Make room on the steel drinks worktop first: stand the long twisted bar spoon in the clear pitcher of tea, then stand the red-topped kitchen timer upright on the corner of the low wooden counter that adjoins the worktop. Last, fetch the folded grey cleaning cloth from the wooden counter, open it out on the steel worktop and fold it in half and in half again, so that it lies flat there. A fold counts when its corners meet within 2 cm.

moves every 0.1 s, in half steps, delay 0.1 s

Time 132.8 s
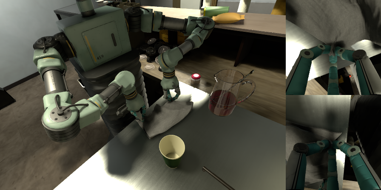C542 R476645365515599494482509598003t500482645i506500647m497498647e427575312 L518646393502600491430495429004t500509645i512495645m492495646e568574443

hold
R496506502
hold
hold
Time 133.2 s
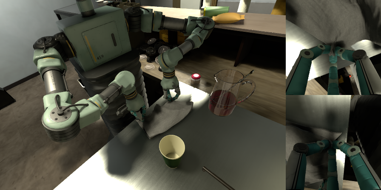C542 R476645364515599494482509598003t500482645i506500647m497498647e427575312 L518646393503600491430495429004t500509645i512495645m492495646e568574443

hold
hold
hold
hold
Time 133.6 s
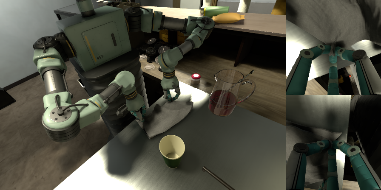C542 R476645364515599494482509598003t500482645i506500647m497498647e427575312 L518646393503600491430495429004t500509645i512495645m492495646e568574443

R496496502 L496492502
R496484502 L496482502
R496468502 L498466501
R496454502 L498452501
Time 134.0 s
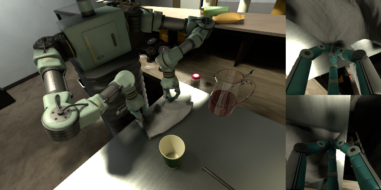C542 R476644365515599494482508598003t500482645i506500647m497498647e427574312 L518644393502600491430495429004t500509645i512495645m492495646e568573443

R496442500t500519490i471487476m530486474 L496440502
R496438500t500513494i478491484m523490483 L496436502
R496452502t500510496i481493488m520492487 L496450502
R496470502
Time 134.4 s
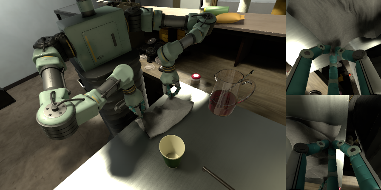C542 R475635364515599495482508598003t500481645i506500647m496499648e428568311 L518635393502600491430495429004t500509645i512495645m492495646e569567443

hold
hold
hold
hold
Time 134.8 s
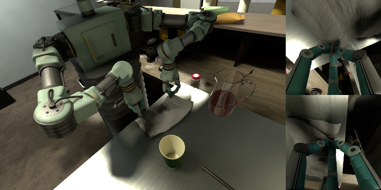C542 R475634365515599495482508598004t500481646i506500648m496499648e428567311 L518634393502600492430496429004t500509645i512495645m492495646e569567443

R507468486502500504500 L515468489502504499500
R517440470503498507500 L535440480504510500500
R526414455504498509500 L552414470507516501500
R527406453505496511500 L558406467507518501500
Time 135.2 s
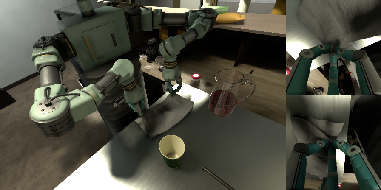C542 R478627361512599496481506598004t500481646i506500648m496499648e427562309 L522627391502600493427497432004t500509645i511495645m492495646e570561444

R527404453504496514500 L557404466507520501500
R528402455504496514500 L555402466507520501500
R526402455504496514500 L554402465507520501500
R526400455505496511500 L554400465507518501500i469517475
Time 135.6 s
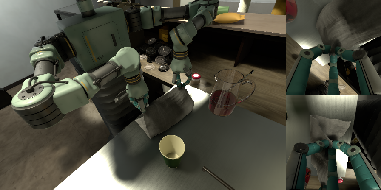C542 R482613353505600498479503598004t500481646i506500648m496499648e426550309 L532613385501600497420499440004t500509645i511494645m492496646e570550445

R526398455504496509500 L552398464506520499500
R526394455 L550394460504522500500
R526390455 L547390457502524499500
R524388456 L546386455502524499500
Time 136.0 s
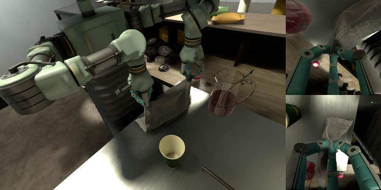C542 R487596346501600500477500597003t500481646i506500648m496499648e426537310 L540597379500600500414500449004t500509645i511494645m492496646e569539443

R524388456 L543384454500524500500
R524388456498498501500t500512494i479491485m522491484 L542384452500524500500
R526394451t500515493i476489483m525489481 L544392447500524500500
R531402447t500517491i473487479m528487477 L546402442499522498500
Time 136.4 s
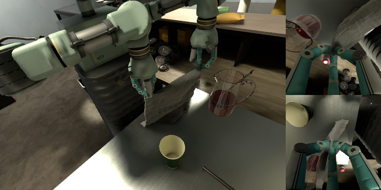C542 R492579339500600500476500597003t500482645i506500647m496499648e426525314 L547579371499600500408499461004t500509645i511495645m492496646e565528439

R536420438t500520489i470486475m531485473 L550420436501518497500
R540438432500502500500t500522488i468484472m534484469 L552438431
R542456427t500524486i466483468m536483465 L554454425
R542468427 L552468426499502498500
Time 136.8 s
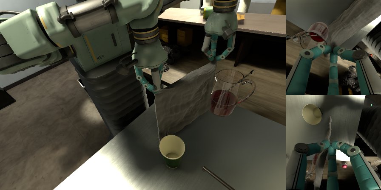C542 R498568330500600501476500597002t500483645i505500647m496499648e429518318 L555568360499600500405499468004t500509645i511495645m493496646e560520430

R529482443 L537480446
L522490470
hold
hold
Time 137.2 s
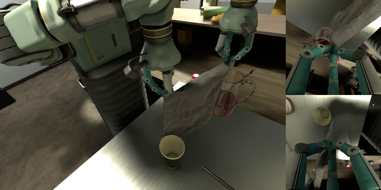C542 R503566323500600501476499597002t500483645i505500647m496499648e432516320 L560565353499600500405499469004t500509645i511495645m493496646e557518423

hold
R493500499498502501500
L501504502501500497500
hold
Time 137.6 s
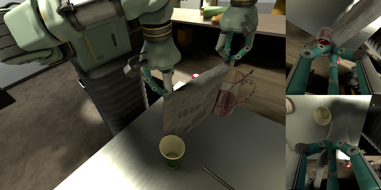C542 R503565323501600500476500597002t500483645i505500647m496499648e432516321 L560565353499600500405499469004t500509645i511495645m493496646e557518423

hold
hold
hold
hold
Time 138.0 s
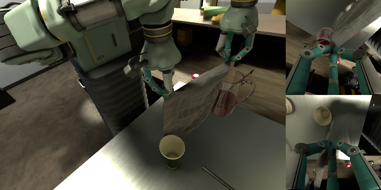C542 R503566323500600500476500597002t500483645i505500647m496499648e432516321 L560565353500600500405500469004t500509645i511495645m493496646e557518423

hold
hold
hold
hold
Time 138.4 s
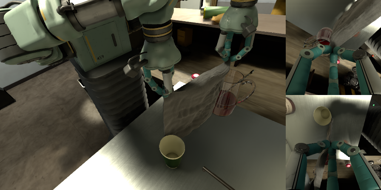C542 R503565323500600500476500597002t500483645i505500647m496499648e432516321 L560565353500600500405500469004t500509645i511495645m493496646e557518423

hold
hold
hold
hold
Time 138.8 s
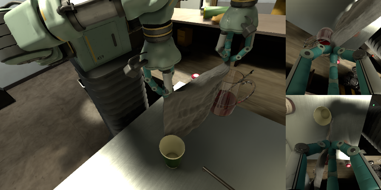C542 R503565323500600500476500597002t500483645i505500647m496499648e432516321 L560565353500600500405500469004t500509645i511495645m493496646e557518423

hold
hold
hold
hold
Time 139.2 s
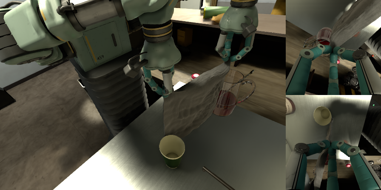C542 R503565323500600500476500597002t500483645i505500647m496499648e432516321 L560565353500600500405500469004t500509645i511495645m493496646e557518423

hold
hold
hold
hold
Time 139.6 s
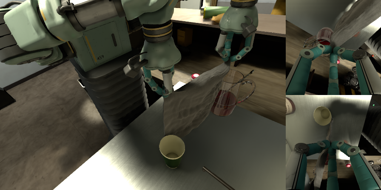C542 R503565323500600500476500597002t500483645i505500647m496499648e432516321 L560565353500600500405500469004t500509645i511495645m493496646e557518423

hold
hold
hold
hold
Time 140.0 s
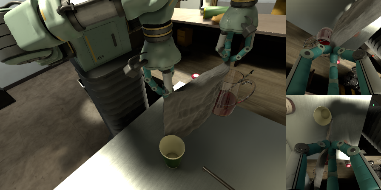C542 R503565323500600500476500597002t500483645i505500647m496499648e432516321 L560565353500600500405500469004t500509645i511495645m493496646e557518423

hold
R493528499 L500528504
R490556502 L499554507
R489580505 L497578512
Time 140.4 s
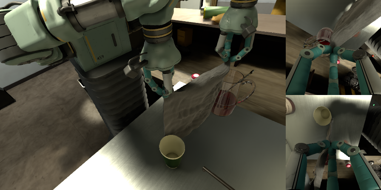C542 R503568323501600500476500597002t500483645i505500647m496499648e432518320 L560568353500600500405500469004t500509645i511495645m493496646e558520424

R487588510 L496588515
R483590516 L491592524
R477592526 L486592533
R470598540 L478596545
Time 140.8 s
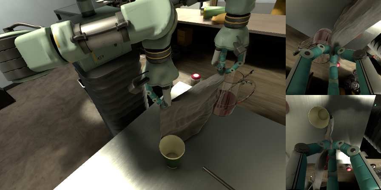C542 R501582325500600500476500597002t500483645i505500647m496499648e431526316 L559582356500600500405500469004t500509645i511495645m493496646e562528427

R463602550 L472600554
R460604557 L467604563
R458604563 L465604568
R455604566 L462604572
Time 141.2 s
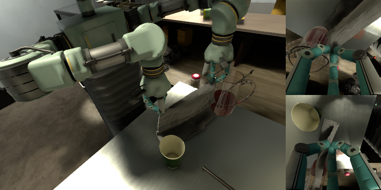C542 R497597334500600500476500597002t500483645i505500647m496499648e429536312 L554597364500600500405500469004t500509645i511495645m493496646e566537434

R453604567 L462604572
R452602570 L459602575
R451598572 L459598575
R452592574 L458590578
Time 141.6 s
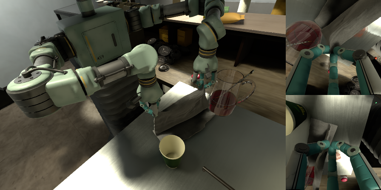C542 R491613344501600500476500597002t500483645i505500647m496499648e429547310 L548613375500600500405500469004t500509645i511495645m493496646e569546442

R452586574 L458584578
R451578577 L457578581
R449574578 L458574582
R450570579 L456570583
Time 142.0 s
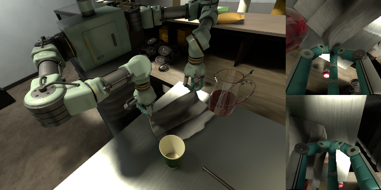C542 R485626356501600500476500597002t500483645i505500647m496499648e431557311 L542626386500600500405500469004t500509645i511495645m493496646e571554450

R448568580 L456566583
R448566580 L454566584
R448568580 L454566584
R448566580 L454566584
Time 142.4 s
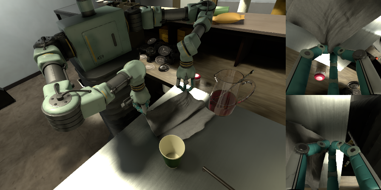C542 R478636368501600500476500597002t500483645i505500647m496499648e435566314 L536636399500600500405500469004t500509645i511495645m493496646e571560457

R449564578 L457562581
R460546557 L466544561
L480524538
hold
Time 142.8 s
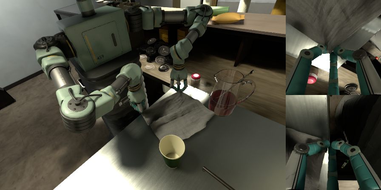C542 R473644378501600500476500597002t500483645i505500647m496499648e439575318 L531644408500600500405500469004t500509645i511495645m493496646e570565463

R489504505
hold
hold
Rt500520488i470486473m532485471 Lt500480487i472515479m528516476
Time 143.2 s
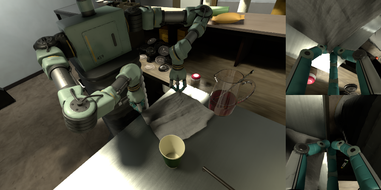C542 R473644378501600500476500597002t500483645i505500647m496499648e439575318 L530644409500600500405500469004t500509645i511495645m493496646e570565463

Rt500507495i489497489m511497489 Lt500496495i488506492m510505490
Rt500491501i513511499m486511498 Lt500516501i509494500m488493499
Rt500485502i522515500m478516499 Lt500522501i516489501m480487500
Rt500482503i526516501m474517500 Lt500522502i519487502m477485502
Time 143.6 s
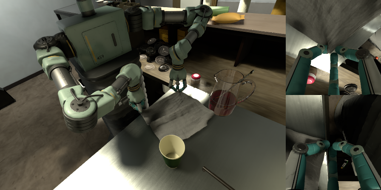C542 R472645378500600500477500597018t500477645i512507645m488506645e439575318 L531644409500600500405500469021t500521645i516491645m486493644e570565463

Rt500490502i516509502m482511501 Lt500513501i513491502m485490502
Rt500497500m493505500 Lt500504501i505497501m494496501
Ri501500500m499500500 Lt500499500
Rt500501500 Lt500496499i496503499m504503499
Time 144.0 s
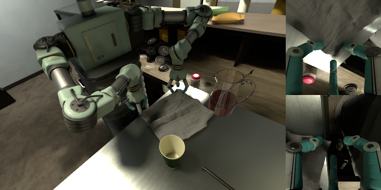C542 R472645378500600500477500597050t500467646i528516647m471517646e439575318 L531644409500600500405500469050t500533647i528483647m471483647e570565463

Lt500492498i489506497m510506497
Lt500490497i487508495m513508495
Lt500502501i503498501m498499501
Li507496502
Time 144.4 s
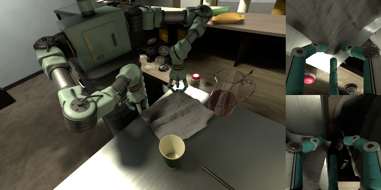C542 R472645378500600500477500597049t500468647i528516646m472516646e439575318 L530645409500600500405500469030t500525645i519489644m481489643e570565463

hold
hold
hold
R496486500 L496488502
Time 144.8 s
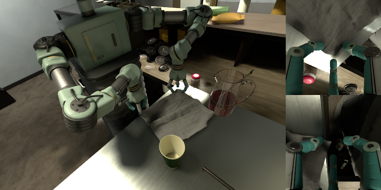C542 R472645378500600500477500597049t500468647i528516646m472516646e439575318 L530645409500600500405500469047t500532647i527484646m473485647e570565463

R496462500 L496470502
R499440498 L498454501
R500426496 L498442501
R506430489500510500500 L500440496500502500500
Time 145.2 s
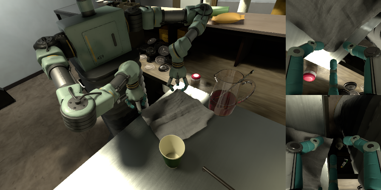C542 R472638378500600500477500597049t500468647i528516646m472516646e439571317 L530639409500600500405500469047t500532647i527484646m473484647e570562464

R512444479500528500500 L504442489500504500500
R521462469500550500500 L510450478499514498500
R526478460500564500500 L517462468498530496500
R531488451500574500500 L521476460498546496500
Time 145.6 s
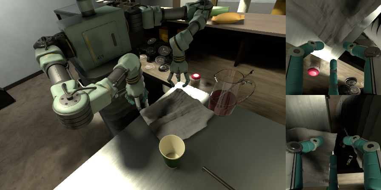C542 R475631374500600500497500600049t500468647i528516646m472516646e437567315 L532631407501600499403501475047t500532647i527484646m473484647e571558463

R533496448500578500500 L526488451498556495500
R535498447500578500500 L530494445498558495500
R535500447499578498500 L533498441498560495500
R534500445499578498500 L535498441498560495500
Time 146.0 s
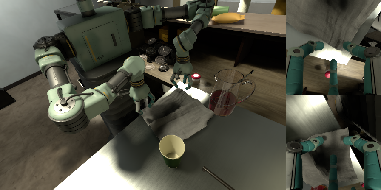C542 R481630366500600500539500592049t500468647i528516646m472516646e434570314 L537630398503600498400503505047t500532647i527484646m473484647e571555458

R534502445499578498500 L535500441497560493500
R534502445500578500500 L535500441495560494500
R534500445500578500500 L535500441495560494500
R528500455500566500500 L529500452496550495500
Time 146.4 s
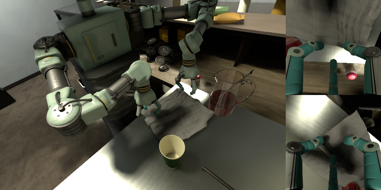C542 R487631357500600500573500568049t500468647i528516646m472516646e432573314 L543631389505600494407506537047t500532647i527484646m473484647e571553453

R517500470 L519500469498532496500
R508498488499520498500 L507498486
L500496496
hold
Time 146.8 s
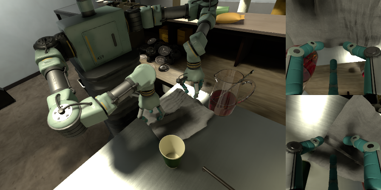C542 R490631353500600500585500553049t500468647i528516646m472516646e431574314 L546631385505600493414508550047t500532647i527484646m473484647e571553450

R496498502
R496502500500500500500t500503500i497499500m503499500 L498500501500500500500t500497500i498501500m502501500
R492520501501502497500t500507498i492496498m508496498 L501518502502500505500t500494498i494504498m507504498
R490538502504504494500t500503500i498499500m502499500 L503538503503498512500t500498500i498501500m502501500
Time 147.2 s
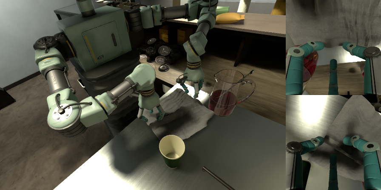C542 R490632353500600500585500553044t500471646i526515646m474515646e431575314 L546631385505600493414507550043t500529647i526485646m474485646e571553450

R486556504505506491500t500508497i491495497m509495497 L504556505505496515500t500494498i493504498m508504497
R486560504507506490500t500498501i502501501m498501501 L506562504506494517500t500501501i502499501m498499501
R486554504 L504554505504496514500
R490544502504502494500m496502502 L502544504t500503501
